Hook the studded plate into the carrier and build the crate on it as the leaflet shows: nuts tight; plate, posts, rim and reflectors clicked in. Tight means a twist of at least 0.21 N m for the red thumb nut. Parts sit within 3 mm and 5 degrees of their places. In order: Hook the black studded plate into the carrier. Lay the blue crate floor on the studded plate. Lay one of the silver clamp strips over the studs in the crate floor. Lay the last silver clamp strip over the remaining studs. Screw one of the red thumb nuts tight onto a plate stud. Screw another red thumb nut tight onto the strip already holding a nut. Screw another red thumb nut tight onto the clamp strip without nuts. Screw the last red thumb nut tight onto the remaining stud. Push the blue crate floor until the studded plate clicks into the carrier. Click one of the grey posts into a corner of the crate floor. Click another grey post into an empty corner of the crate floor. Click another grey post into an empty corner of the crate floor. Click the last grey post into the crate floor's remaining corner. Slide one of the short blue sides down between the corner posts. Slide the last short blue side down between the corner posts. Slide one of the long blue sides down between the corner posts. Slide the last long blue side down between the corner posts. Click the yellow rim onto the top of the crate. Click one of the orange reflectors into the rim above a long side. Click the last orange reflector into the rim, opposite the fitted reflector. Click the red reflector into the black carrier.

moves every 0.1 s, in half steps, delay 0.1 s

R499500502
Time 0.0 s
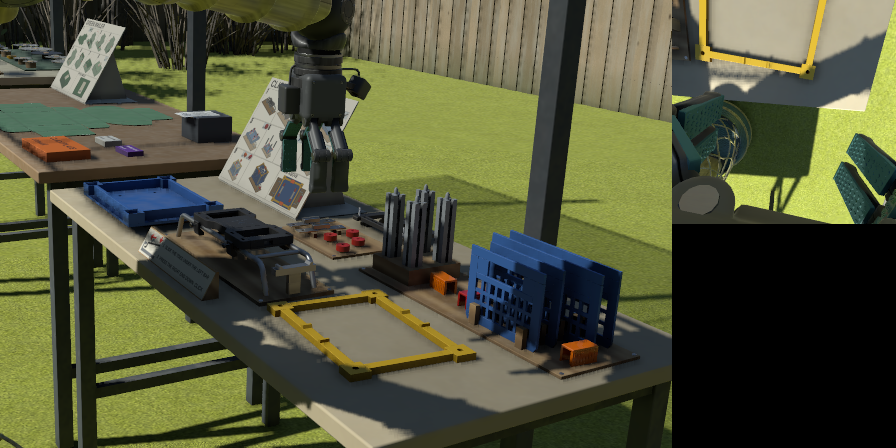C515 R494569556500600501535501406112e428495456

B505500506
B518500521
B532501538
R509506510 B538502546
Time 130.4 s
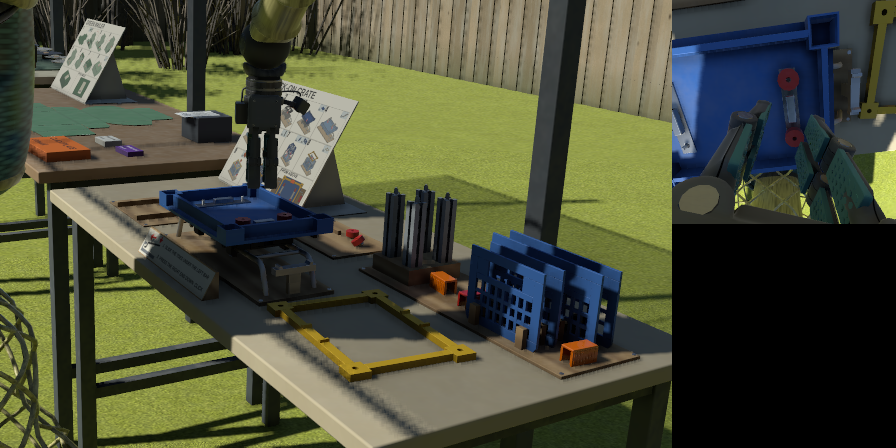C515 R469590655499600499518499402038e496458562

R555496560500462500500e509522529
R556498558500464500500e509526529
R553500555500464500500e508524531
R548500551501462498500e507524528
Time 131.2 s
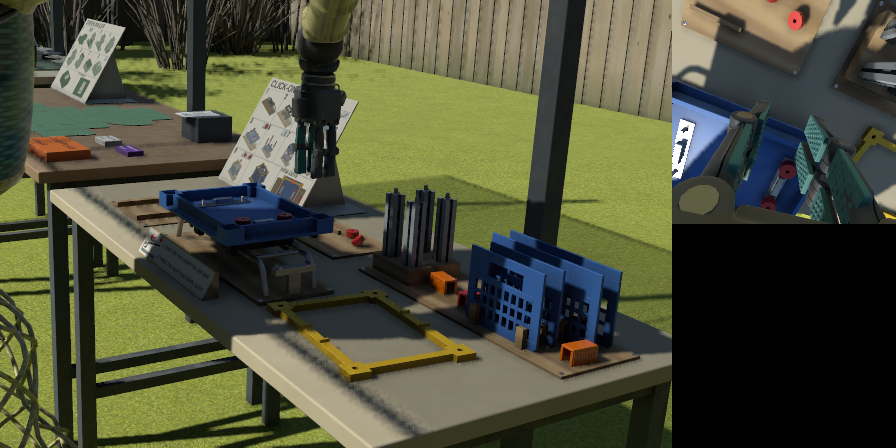C515 R493591680499600499565500424038e499469577

R541532545500468500500
R543536545501464498500
R544540548501462498500e505550538
R546544550501462498500e505558538
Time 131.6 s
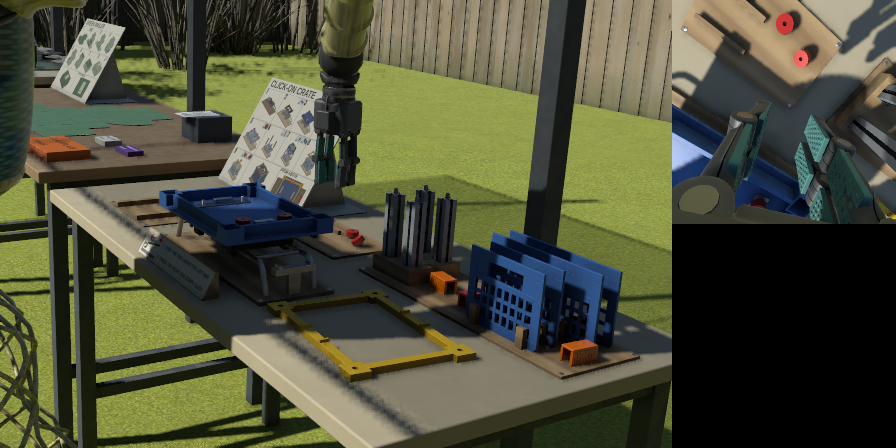C515 R502598691499600499582500443038e500477586

R543546545503464499500
R537548539501464498500
R531558532501462498500
R526568528501462498500e499562532
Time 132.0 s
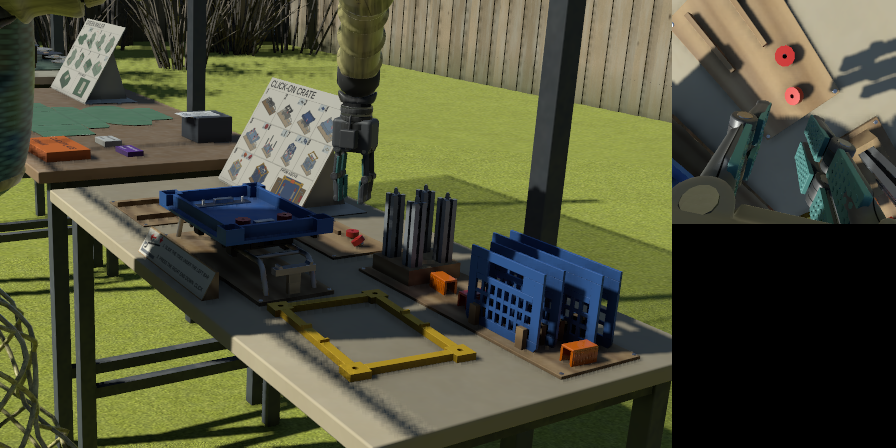C515 R511608700499600499595500468038e500489595

R517576517501470498500e500564523
R506574506501482498500e498550516
R499550502503490499500
hold
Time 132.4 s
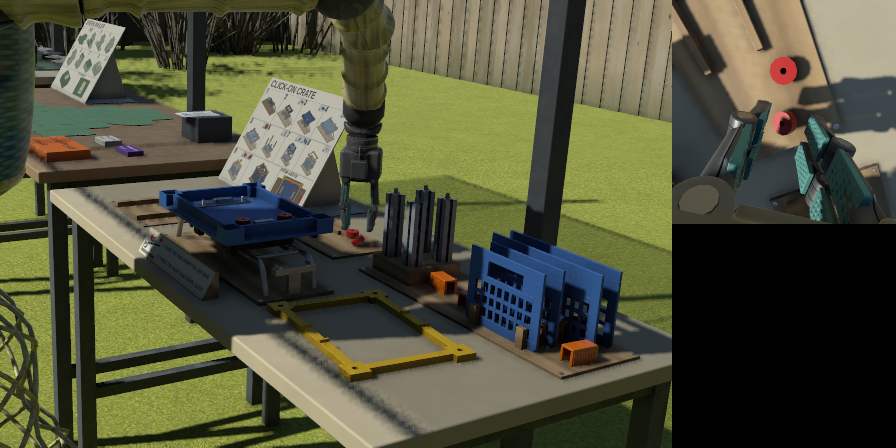C515 R514624704500600499599500487038e500502601

hold
hold
R496502494500502500500
R490502492
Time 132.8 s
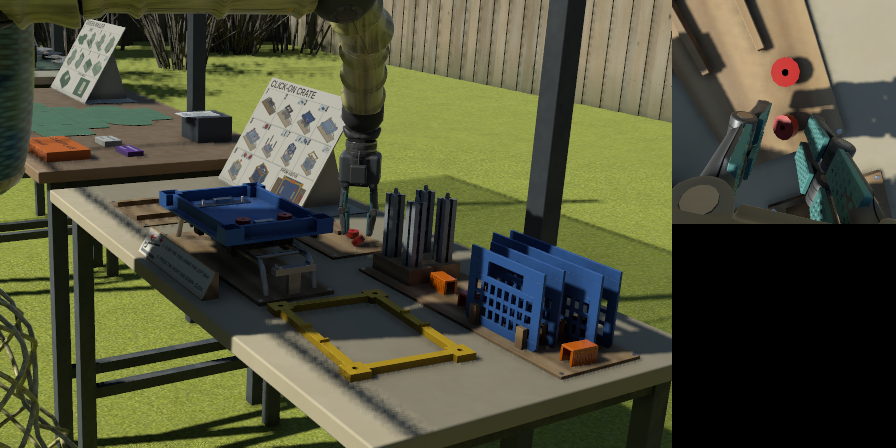C515 R513625703500600500599500488038e500504601

R492500493
hold
hold
hold
R493500495
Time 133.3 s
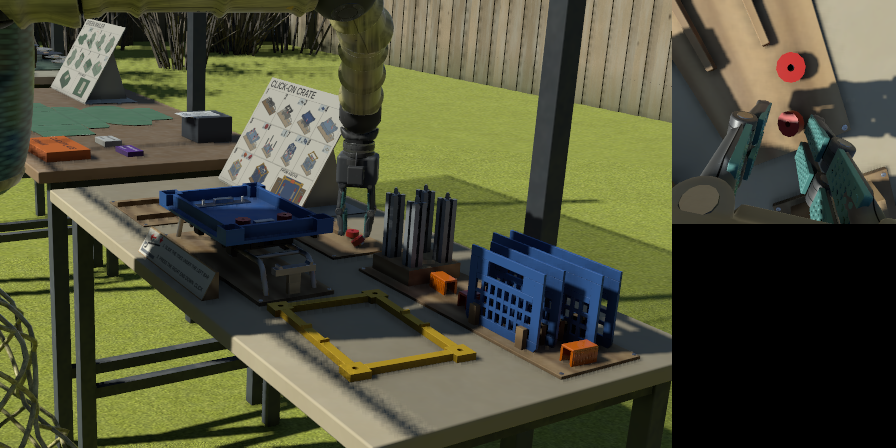C515 R512625702500600500599500487038e500503601

R488498492
R490498492
R497500497
hold
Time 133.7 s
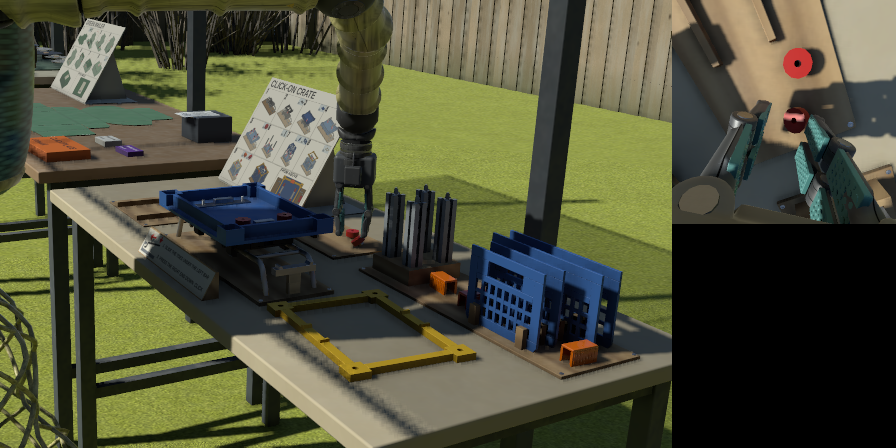C515 R511625701500600500599500487038e501502600

hold
R487500493
R479498488
R486498493
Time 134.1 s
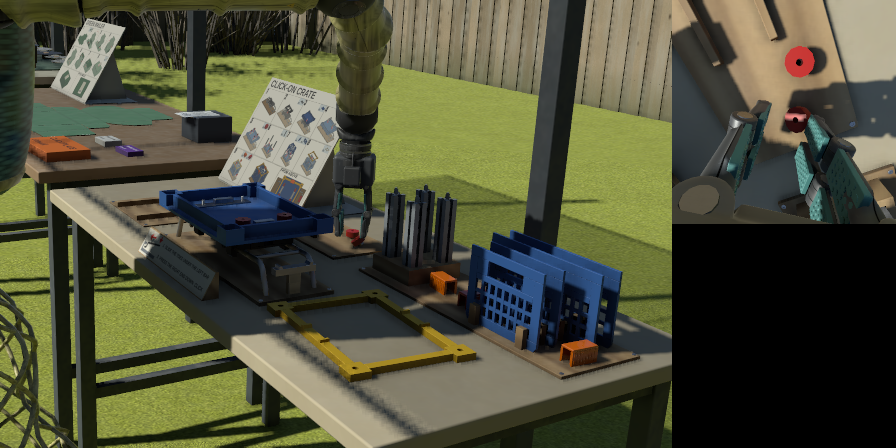C515 R510625700500600500599500487038e501502599

R496498499
hold
hold
R521500512e500518506
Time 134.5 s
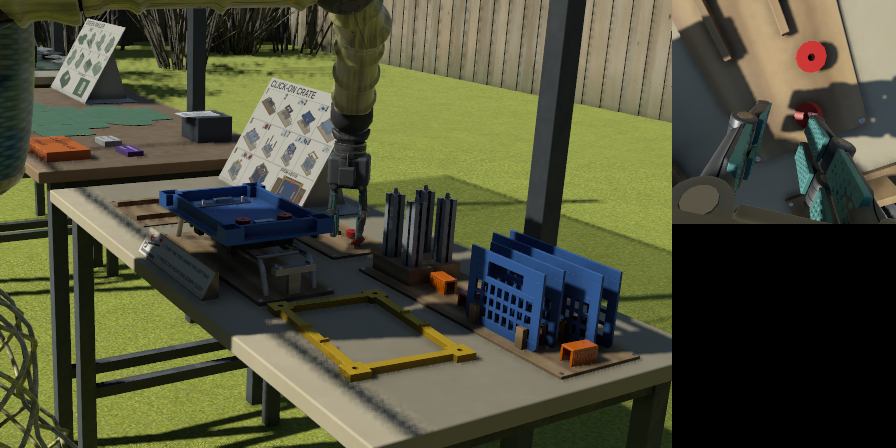C515 R508625699500600500599500487038e501501599

R541500521
R530502517
R511500506
hold
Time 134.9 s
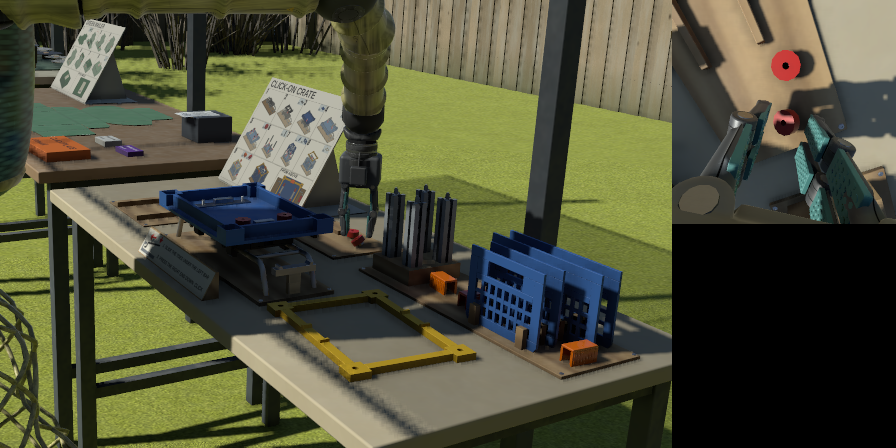C515 R514626702500600500599500487038e500504600

hold
R513508500
R525514501
R522512499
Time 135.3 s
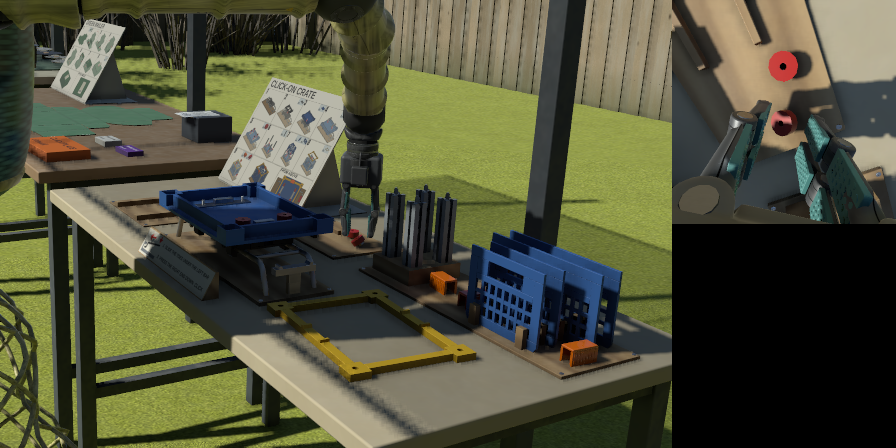C515 R515626702500600500599500487038e500504601

R515504499
R509500499
R509500499
R509500499
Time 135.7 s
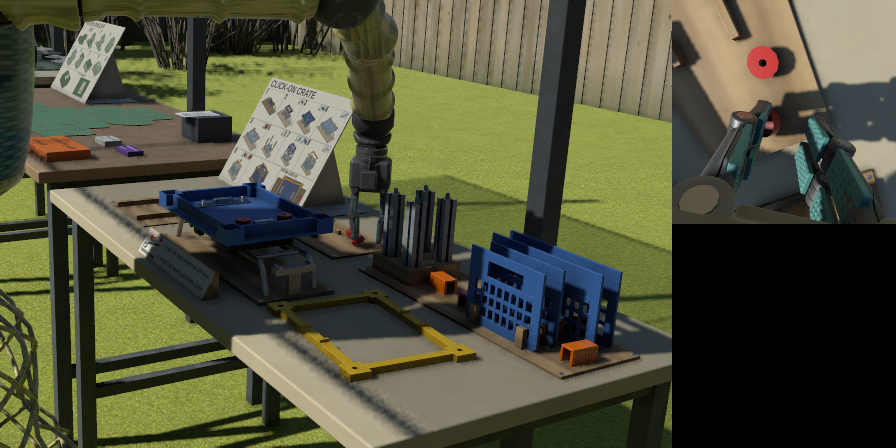C515 R519627702500600500599500487038e500506601

R507498498
R498492499
R489488502
R480488503e501492498
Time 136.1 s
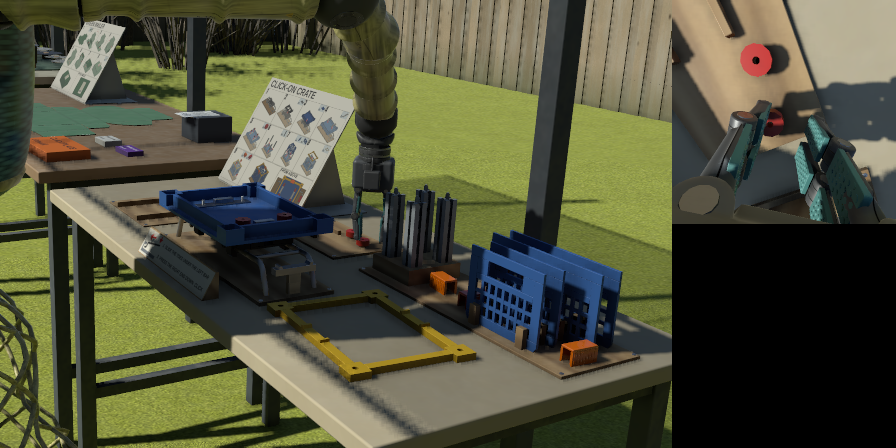C515 R520627702500600500599500487038e500506601

R475490504e501494498
R484494503
hold
hold
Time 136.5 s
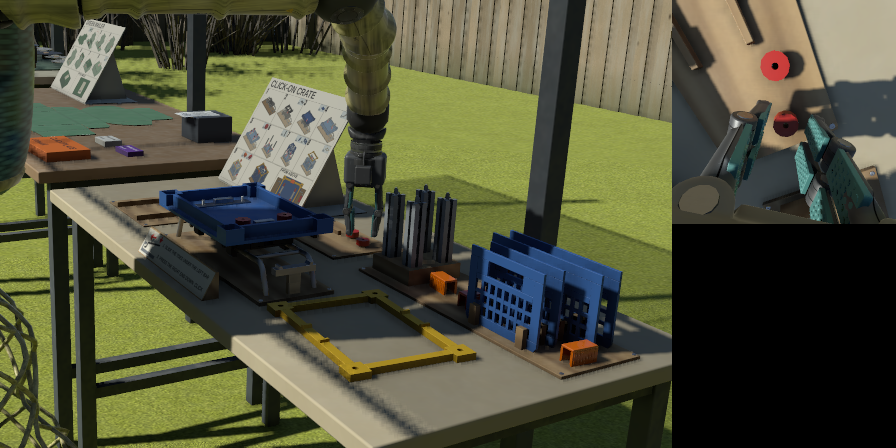C515 R516625703500600500599500487038e500504601

hold
R500512500
R502526501
R502526501
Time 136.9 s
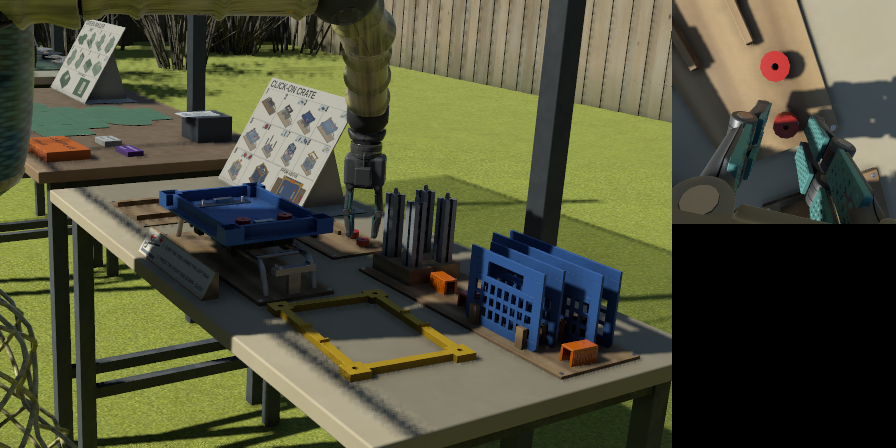C515 R516627703500600500599500487038e500505601

R503518499
hold
R498502499
R497500501498500499476
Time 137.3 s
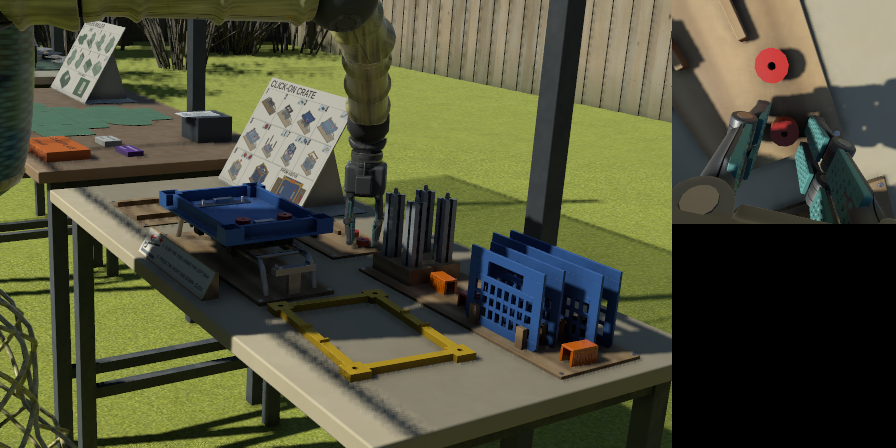C515 R517630703500600500599500487038e500507602

hold
R500498500
hold
hold
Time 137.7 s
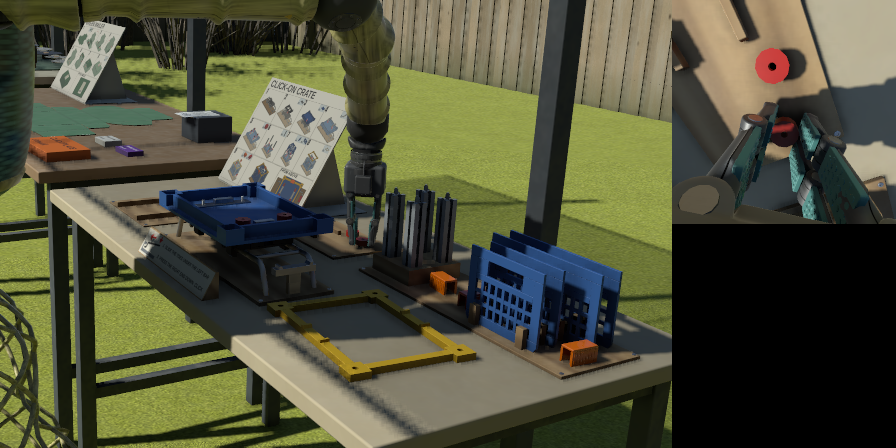C515 R516630703500600499599500487025e500507603

hold
R486466497500490500500e504480482
R472436494500478500500e506456472
R467434492500470500500e504454476
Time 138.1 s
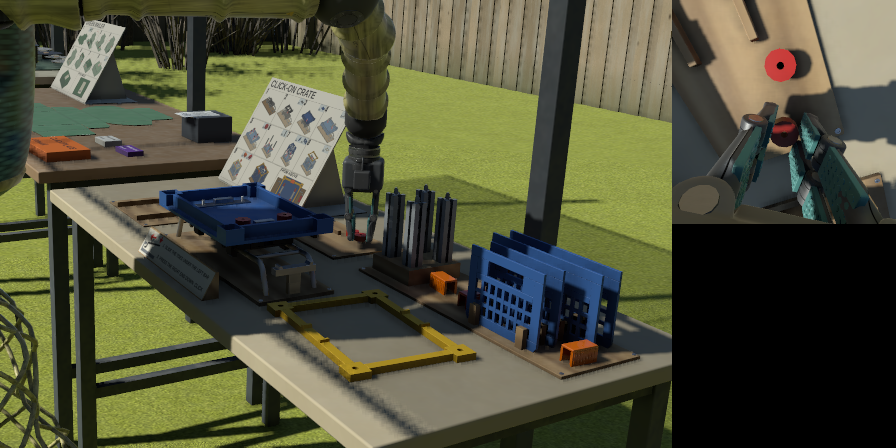C515 R515625702500600499600500492025e500505601

R461452490499466502500e503466480
R455462490499464502500e502470482
R451460489499464502500e502466477
R443458486499466502500e500464481
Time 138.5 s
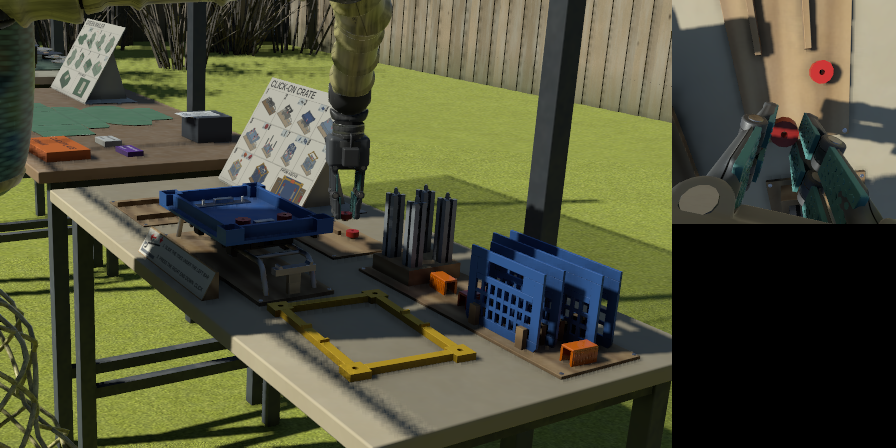C515 R506615700500600500598500518025e501496596

R438458484497466501500e500466483
R438460484498464499500e499470485
R440462485499464502500e499472485
R438464484499466502500e498474489
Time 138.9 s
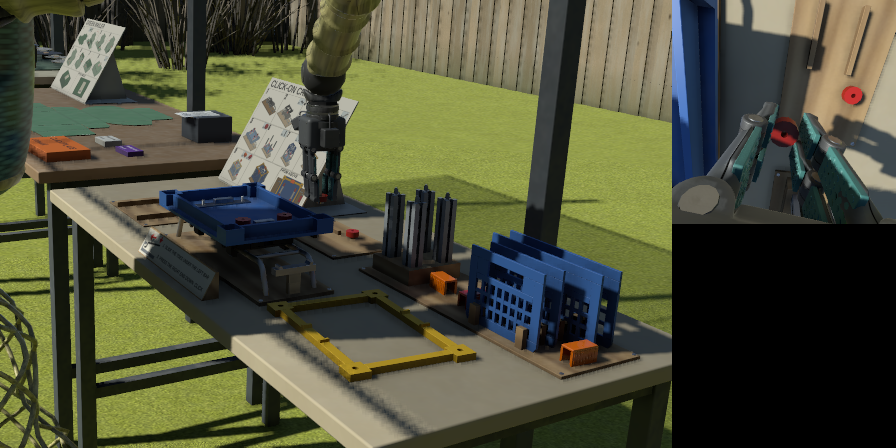C515 R492605696501600500590499544025e501488592

R435464485499466502500e496474492
R433470485497464501500e496476492
R433474485498464499500e496476494
R430480483499466502500e497482497
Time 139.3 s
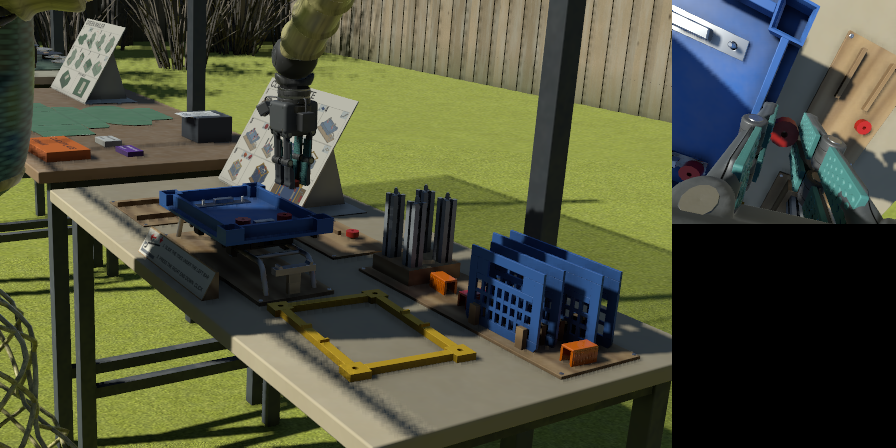C515 R478598692501600500575500567025e500482589

R430480483499466502500e496482499
R430484483499466502500e495482502
R428490483499464502500e495488507
R426490482500464500500e495490509
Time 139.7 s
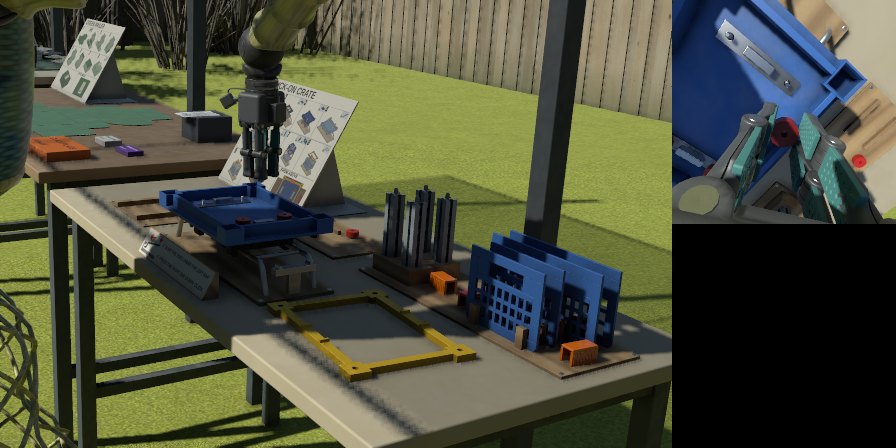C515 R463594688500600500555500584025e499478589

R430490483498466499500e496492511
R433494485497466501500
R441498487499464502500
R445506487499464502500
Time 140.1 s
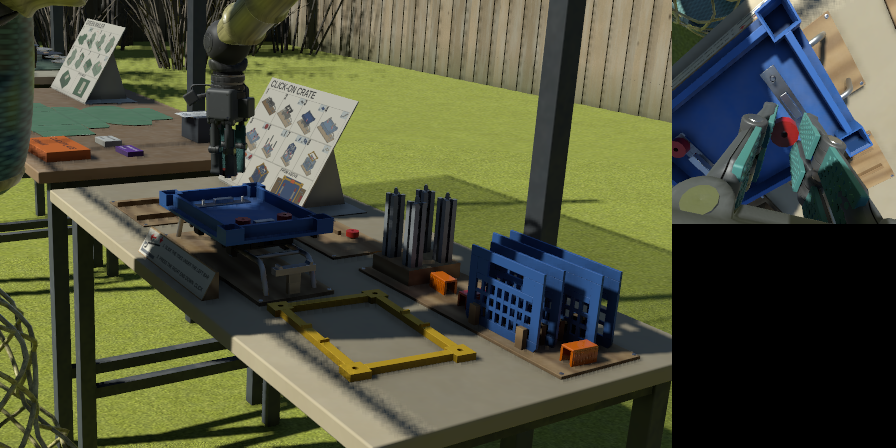C515 R448593684501600500530500595025e498476592

R450516486499466502500e497510520
R463538491500474500500e500524523
R480552495500482500500e503534522
R492536499500490500500
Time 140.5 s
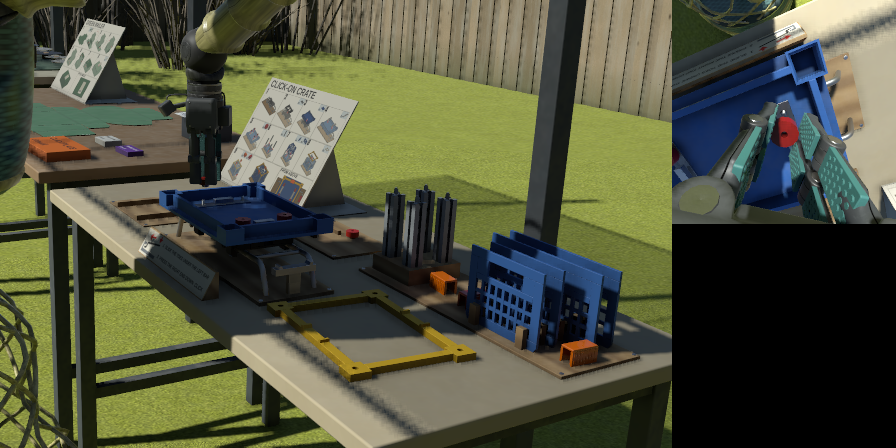C515 R438598682501600500508500600025e497477596

hold
hold
R500498500500500500500
hold
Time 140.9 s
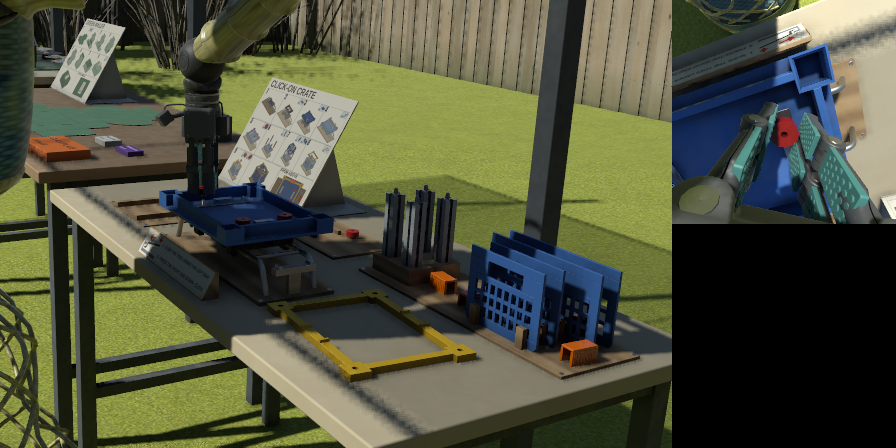C515 R438601682501600500505500600025e498480598

R500502500
R500504500499500502500
R500508500
R501512498501500503500
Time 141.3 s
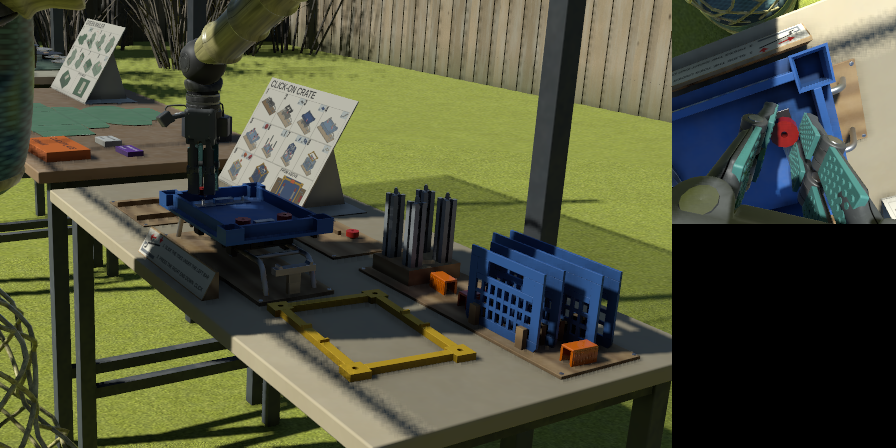C515 R438602682500600500505500600025e498481598

R501512498
R500510500
R497510501
R497508501
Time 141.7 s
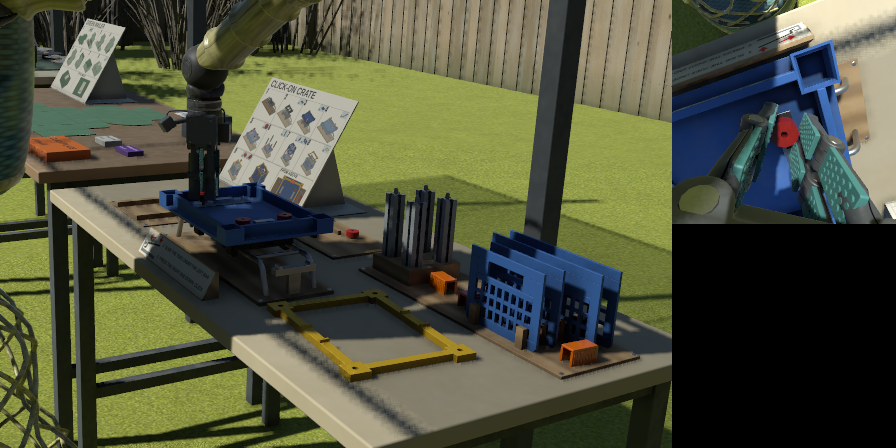C515 R438605681499600501505500600025e498482598

hold
R500504500
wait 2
R500504500499526502500e504512495
R500504500499568502500e504514495
